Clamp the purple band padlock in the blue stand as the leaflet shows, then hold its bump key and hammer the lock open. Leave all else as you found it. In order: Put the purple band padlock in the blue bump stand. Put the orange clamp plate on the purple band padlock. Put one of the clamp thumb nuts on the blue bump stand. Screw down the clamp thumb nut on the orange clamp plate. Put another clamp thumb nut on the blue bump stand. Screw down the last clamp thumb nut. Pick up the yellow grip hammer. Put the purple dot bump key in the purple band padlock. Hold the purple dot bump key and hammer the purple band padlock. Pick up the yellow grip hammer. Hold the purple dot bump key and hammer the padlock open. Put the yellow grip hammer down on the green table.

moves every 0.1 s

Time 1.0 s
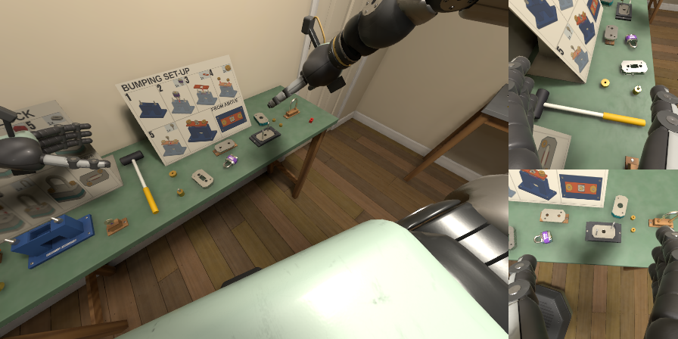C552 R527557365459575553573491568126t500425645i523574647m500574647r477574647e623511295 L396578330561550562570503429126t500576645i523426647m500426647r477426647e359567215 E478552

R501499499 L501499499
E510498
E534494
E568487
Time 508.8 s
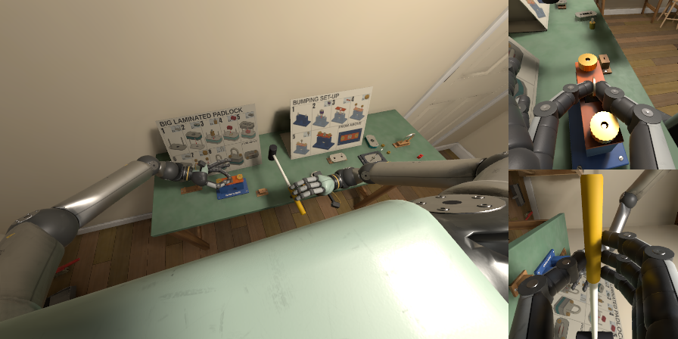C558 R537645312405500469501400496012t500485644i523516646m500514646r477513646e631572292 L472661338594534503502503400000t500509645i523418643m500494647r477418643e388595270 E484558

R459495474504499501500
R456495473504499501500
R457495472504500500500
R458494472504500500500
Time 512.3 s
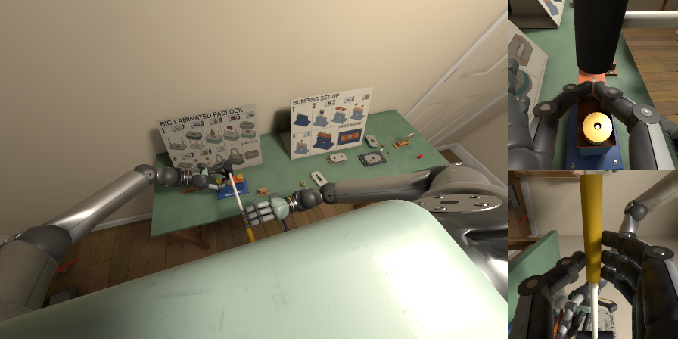C558 R495645290406502467501400490012t500485645i523515646m500514646r477513646e621589297 L473661338592535516516503401000t500507644i523417643m500494647r477419643e384599260 E484558

R500494499 Li500503501
L499499499500499500500i500502501r500502501
hold
R500499499501500500500t500520491i500487495r500488495
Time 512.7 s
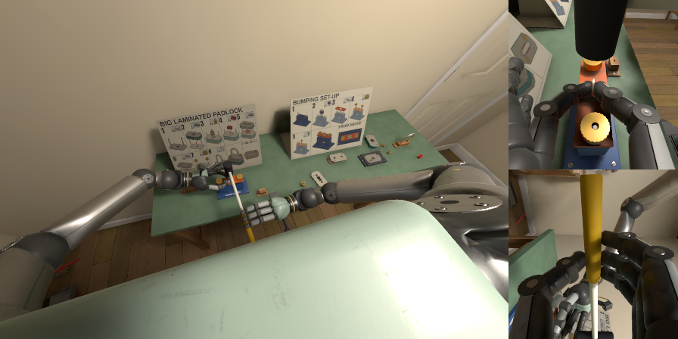C558 R495644290406501467502401489012t500485645i523515646m500514646r477513646e621588296 L473661338592534519519503402000t500507644i523421645m500494647r477421645e383600258 E484558

R501487496505500501500
R504464493512500504500e513477499
R498438494521500507500e516467500
R482415499529500510500e513468503
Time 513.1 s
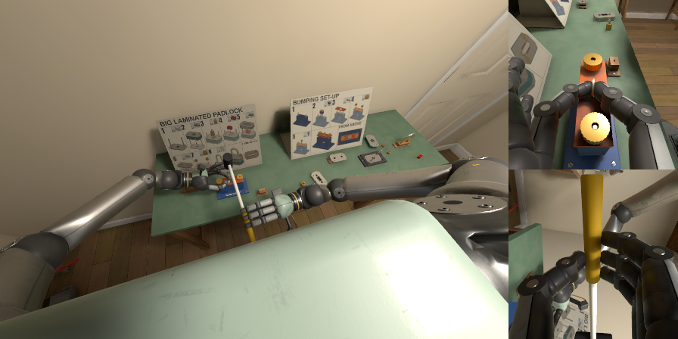C558 R495629289405502468507404473012t500484645i523515646m500514646r477512646e626580296 L473661338592534519519503402000t500507644i523421645m500494647r477422645e383600258 E484558

R479445498e502488506
R492517493495500499500
R505573496476500493500
R513595503469500490500 L499500499
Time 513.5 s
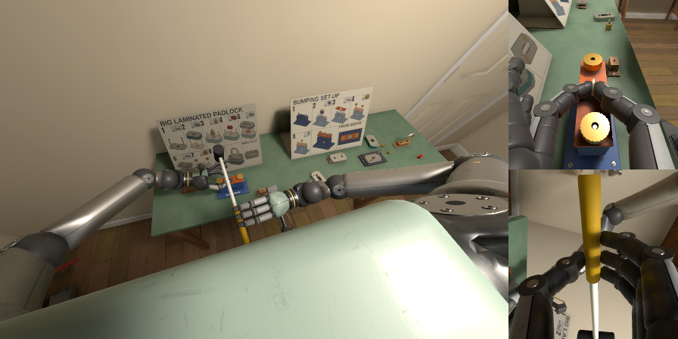C558 R492630288405502468507404474012t500484645i523515646m500514646r477513646e624583297 L473661338592534519519503402000t500507644i523421645m500494647r477422645e384600258 E484558

R516600508468500489500 L499501499
R517562506480500493500t500522490m500490497 L499502500500504500500
R517479501507500502500 L499503501500512500500
R518417497527500507500i500495498r500481492e538439496 L499503502500517500500
